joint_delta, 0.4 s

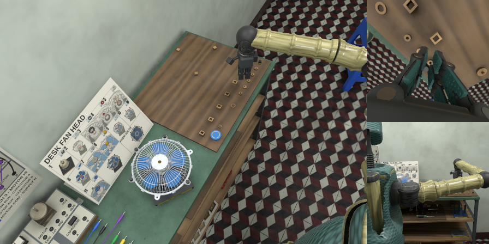R joints 98 64 85 92 -87 -93 -19, 772 -486 86, 0 -2 -100, 72 -69 1, 12. Torso joints 561. Base. Camera 247 274 1201, 43 -30 -85, -71 -70 -11

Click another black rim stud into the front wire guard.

R518466510575528483490488 T498 B500500500
